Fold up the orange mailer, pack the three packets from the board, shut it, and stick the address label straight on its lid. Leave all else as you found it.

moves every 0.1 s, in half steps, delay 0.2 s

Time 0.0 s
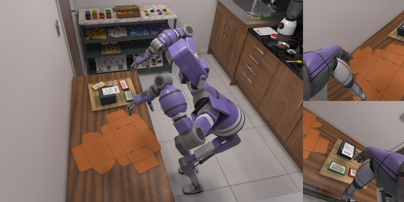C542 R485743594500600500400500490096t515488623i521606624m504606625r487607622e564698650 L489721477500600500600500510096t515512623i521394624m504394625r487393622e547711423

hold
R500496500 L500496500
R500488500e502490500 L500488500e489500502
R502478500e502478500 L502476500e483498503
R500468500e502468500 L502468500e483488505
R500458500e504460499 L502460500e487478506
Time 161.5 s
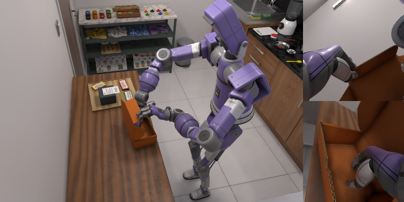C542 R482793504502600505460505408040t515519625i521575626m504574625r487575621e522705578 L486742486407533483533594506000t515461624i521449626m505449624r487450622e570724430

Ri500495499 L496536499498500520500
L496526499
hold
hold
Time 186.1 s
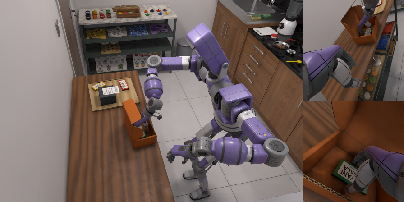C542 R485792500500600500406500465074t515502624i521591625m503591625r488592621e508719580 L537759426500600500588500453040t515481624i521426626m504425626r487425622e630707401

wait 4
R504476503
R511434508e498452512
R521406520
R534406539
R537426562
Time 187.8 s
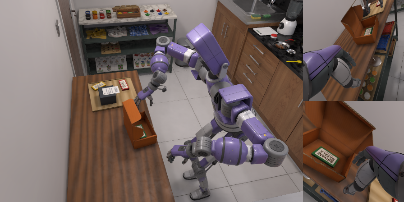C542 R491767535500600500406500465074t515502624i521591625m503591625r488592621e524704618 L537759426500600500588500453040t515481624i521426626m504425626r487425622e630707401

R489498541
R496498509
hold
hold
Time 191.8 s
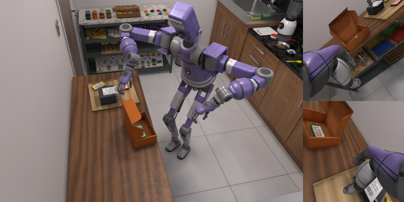C542 R460766571500600500444500417074t515502624i521591625m503591625r488592621e456705664 L575759499500600500599500513040t515481624i521426626m504425626r487425622e665707532

B497482516
B498484514
B498487511
B498490508
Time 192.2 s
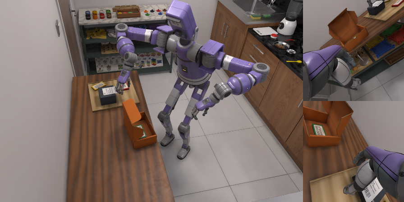C542 R458766572500600500449500414074t515502624i521591625m503591625r488592621e448705664 L576759507500600500598500519040t515481624i521426626m504425626r487425622e664707545

B498493506
hold
hold
hold
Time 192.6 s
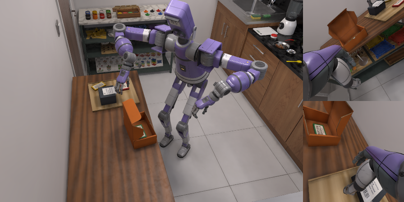C542 R456766573500600500451500413074t515502624i521591625m503591625r488592621e444705665 L577759510500600500598500521040t515481624i521426626m504425626r487425622e664707551

hold
hold
hold
R478500518500484500500
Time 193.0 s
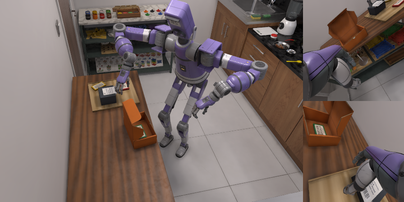C542 R456766572500600500451500413074t515502624i521591625m503591625r488592621e444705665 L577759510500600500598500521040t515481624i521426626m504425626r487425622e664707551

R455502536500470500500
R443502546500462500500
R443502546500462500500
R443502544500462500500
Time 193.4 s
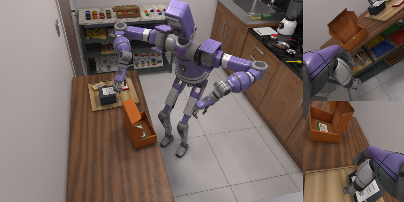C542 R451766577500600501464501407074t515502624i521591625m503591625r488592621e445706671 L577759510500600500598500521040t515481624i521426626m504425626r487425622e664707551

R445502545500462500500
R443502546500462500500
R443502546500462500500
R443502544500462500500
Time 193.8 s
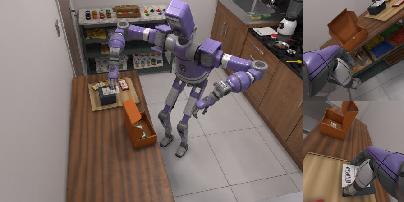C542 R439766587500600500490500400074t515502624i521591625m503591625r488592621e449708683 L577759510500600500598500521040t515481624i521426626m504425626r487425622e664707551

R445502545500460500500
R445504545500462500500
R443502544500460502500
R443504544500460502500
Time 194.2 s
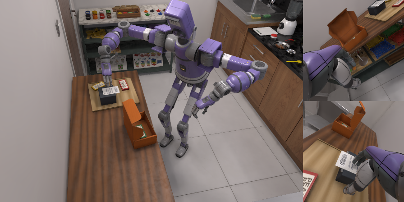C542 R427767596500600500518500402074t515502624i521591625m503591625r488592621e451709685 L577759510500600500598500521040t515481624i521426626m504425626r487425622e664707551

R445502543500462500500e485492471
R445502545502462500500
R443500543502462502500
R445504545500462502500
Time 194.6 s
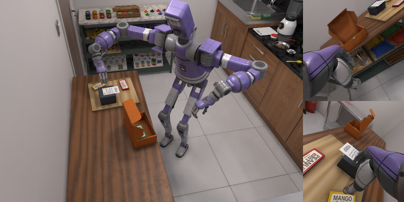C542 R415767605501600500544499410074t515502624i521591625m503591625r488592621e449709681 L577759510500600500598500521040t515481624i521426626m504425626r487425622e664707551

R447504543500464500500
R467502526502478500500
hold
hold
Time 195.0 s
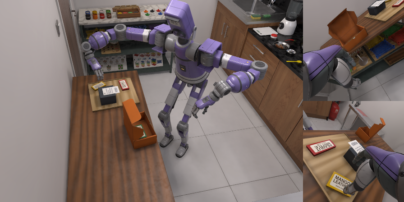C542 R404768614501600499566499424074t515502624i521591625m503591625r488592621e445709671 L577759510500600500598500521040t515481624i521426626m504425626r487425622e664707551

hold
R496532497500500500500t500501500i500499500r500498500
R495566495t500505500i500497500m501498500
R495580493t500502500i500499500e495524473
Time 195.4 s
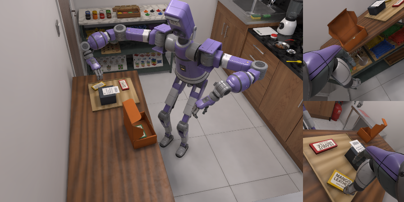C542 R403768615500600500566500425074t515502624i521591625m503592625r488592621e444709669 L577759510500600500598500521040t515481624i521426626m504425626r487425622e664707551

R497572495e496522475
R498556498
R498542500t500499500
R498532500
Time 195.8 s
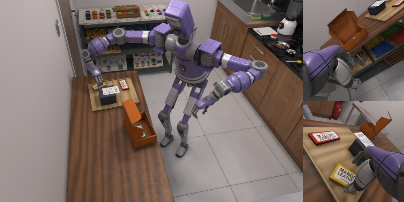C542 R403782613501600500567500425070t515505624i521589625m504590625r488590621e443714664 L577759510500600500598500521040t515481624i521426626m504425626r487425622e664707551

R500530500
R500520500
hold
R500500500
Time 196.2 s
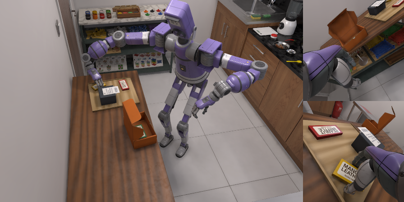C542 R402790613500600500567500425071t515504624i521590625m504590625r488590621e443718661 L577759510500600500598500521040t515481624i521426626m504425626r487425622e664707551

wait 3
Rt500505500i500494500m500495500r500495500
hold
Ri500494500m500495500r500495500
Rt500504500i500495500m500495500r500495500
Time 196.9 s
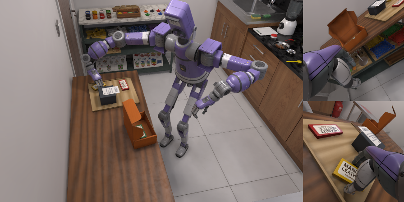C542 R402791613500600500567500425069t515505624i521589625m504589625r488589621e443718661 L577759510500600500598500521040t515481624i521426626m504425626r487425622e664707551

Rt500504500i500495500m500495500r500495500
Rt500504500i500495500m500495500r500495500
Rt500504500i500495500m500495500r500495500
Rt500499500i500501500m500495500r500495500
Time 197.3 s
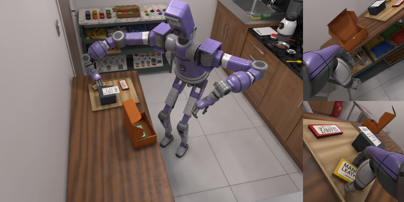C542 R402791613500600500567500425056t515511624i521581625m504582625r488582621e443718661 L577759510500600500598500521040t515481624i521426626m504425626r487425622e664707551

Rt500504500i500499500m499500500r500495500
Rt500511499i500496499m500500499r500499500
Rt500516498i500493499m500499499r500499500
Rt500513498m500497499r500498500
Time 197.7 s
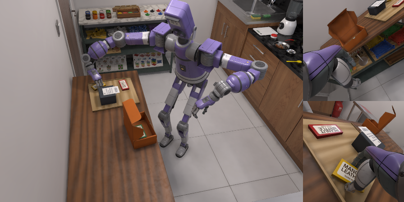C542 R402791613500600500567500425054t516510625i521580625m504578626r488577622e443718661 L577759510500600500598500521040t515481624i521426626m504425626r487425622e664707551

Rt500513499i499491500m500494500
Rm500494499
Rm500495499r500497499
Rt500514499m500496499r500497499
hold
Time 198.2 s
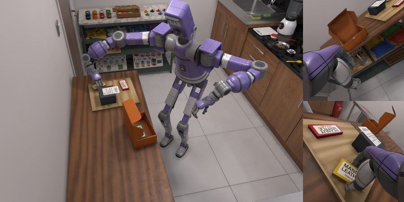C542 R402791613500600500567500425051t516512624i521578626m504578625r487578622e443718661 L577759510500600500598500521040t515481624i521426626m504425626r487425622e664707551

R500476500
R500432500
R507402495
R521396488500502500500e507452540
R532418479500512500500
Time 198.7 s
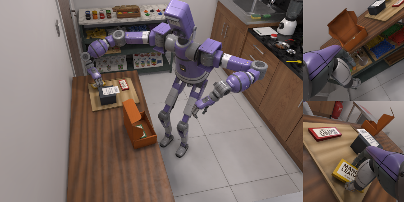C542 R402787613500600500567500425051t516512625i521578626m504578625r487577621e443715663 L577759510500600500598500521040t515481624i521426626m504425626r487425622e664707551

R537454476500526500500
R544482473500534500500
R553494467500536500500
R562496461498538500500
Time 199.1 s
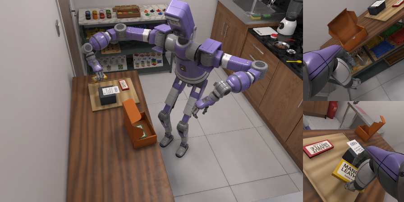C542 R408768610499600500559501419051t516512625i521578626m504578625r487577621e446708673 L577759510500600500598500521040t515481624i521426626m504425626r487425622e664707551

R565496457498540498500
R564496459498538498500
R564498459500538500500t499514499i500493499
R564498459500538500500
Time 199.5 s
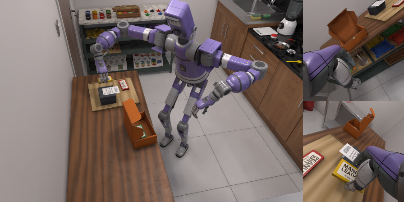C542 R420767602499600501535501406051t516512625i521578626m504578625r487577621e449709683 L577759510500600500598500521040t515481624i521426626m504425626r487425622e664707551

R564498459498538498500
R567498457498540498500
R567498457500540498500
R567498457500540500500
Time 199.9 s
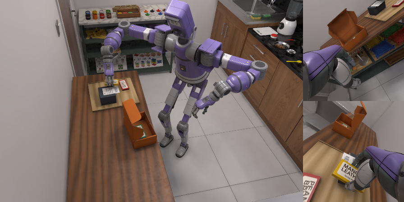C542 R432767595499600501512501401051t515512625i521578626m504578625r487577621e451710687 L577759510500600500598500521040t515481624i521426626m504425626r487425622e664707551

R564498459498538500500e482486464
R551498467498530500500
R523496484498516500500
R505500497
